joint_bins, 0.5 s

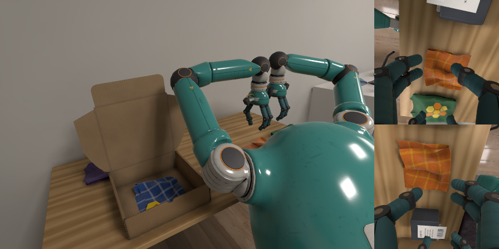R joints 134 80 -64 120 121 -104 -119, 394 -186 997, 0 0 -100, -97 -26 0, 42, tips 0 -30 145, 12 29 146, -12 29 146. L joints 153 37 -79 101 -57 90 111, 358 -67 993, 0 1 -100, 97 24 1, 42, tips 0 30 145, 12 -29 147, -12 -29 146. Torso joints 324. Base. Camera -312 460 1362, 87 -29 -39, -35 -93 -9

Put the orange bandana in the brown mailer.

128 128 128 128 128 128 128 84 128 128 128 128 128 128 128 128 128 128 128 128 128 128 128 128 85 128 128 128 128 128 128 128 128 128 128 128 128 100
